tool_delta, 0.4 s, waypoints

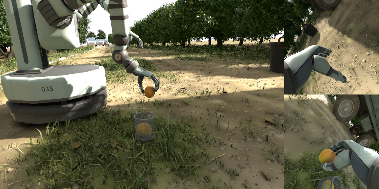R 25 210 805, 15 99 -3, 99 -15 -6, 46, tips 13 10 105, 18 69 105, 4 70 105, -11 64 102. L -53 31 1264, 0 100 0, -97 0 -23, 81, tips 13 10 103, 18 -89 104, 3 -89 105, -11 -90 102. Camera 374, -1 28 96, 100 4 0

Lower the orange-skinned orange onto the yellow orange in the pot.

R374482512495497523485t501512499i500494500m500494499r500500500 L500500500500500500500
